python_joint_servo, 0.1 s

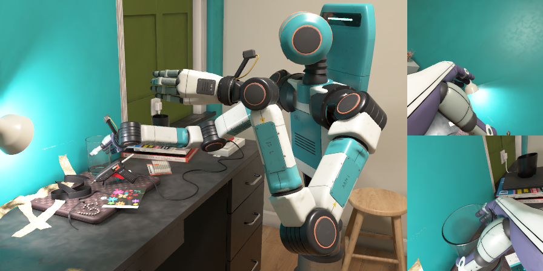R joints 41 41 -25 84 -15 -93 144, 631 -528 115, 71 -41 -57, -50 -87 0, 83, tips 15 0 123, 21 100 120, 4 96 123, -13 96 119, -28 95 102. L joints 49 28 -4 132 60 -68 84, 494 78 461, 18 -97 -15, -97 -14 -22, 93, tips 15 10 122, 21 -103 119, 4 -105 123, -13 -106 119, -28 -101 98. Torso joints 320. Camera 792 1133 644, -31 -91 -28, -95 33 0
right.servo_j([0.724, 0.710, -0.434, 1.459, -0.253, -1.631, 2.521])
right.gripper.move(0.083)
right.move_thumb(0.015, 0.000, 0.123)
right.move_index(0.021, 0.100, 0.120)
right.move_middle(0.004, 0.096, 0.123)
right.move_ring(-0.013, 0.096, 0.119)
right.move_little(-0.028, 0.095, 0.102)
left.servo_j([0.855, 0.489, -0.062, 2.302, 1.044, -1.190, 1.458])
left.gripper.move(0.093)
left.move_thumb(0.015, 0.010, 0.122)
left.move_index(0.021, -0.103, 0.119)
left.move_middle(0.004, -0.105, 0.123)
left.move_ring(-0.013, -0.106, 0.119)
left.move_little(-0.028, -0.101, 0.098)
torso.move(0.320)

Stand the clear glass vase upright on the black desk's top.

right.servo_j([0.724, 0.710, -0.435, 1.458, -0.253, -1.630, 2.520])
right.gripper.move(0.068)
right.move_thumb(0.017, 0.037, 0.118)
right.move_index(0.021, 0.088, 0.122)
right.move_middle(0.005, 0.081, 0.123)
right.move_ring(-0.013, 0.090, 0.121)
